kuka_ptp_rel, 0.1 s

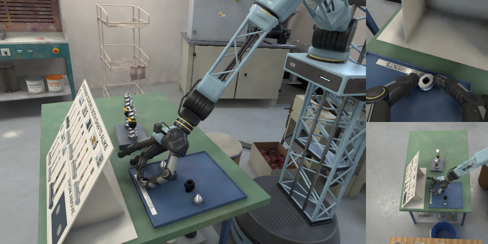R joints -35 62 -21 95 -31 -27 131, 880 326 30, 64 32 -70, 45 -89 0, 24, tips 0 -27 175, 30 115 164, 0 21 177, -30 114 166. Torso joints 631. Camera 948 927 532, -24 -86 -46, -97 24 6

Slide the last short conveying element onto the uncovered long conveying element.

PTP_REL {A1 0.02, A2 -1.25, A3 0.12, A4 0.67, A5 0.36, A6 0.87, A7 0.13}
GRIP(9.3)
SET_index({index_x 0.0, index_y -1.6, index_z 1.2})
SET_ring({ring_x 0.0, ring_y -2.2, ring_z 1.4})
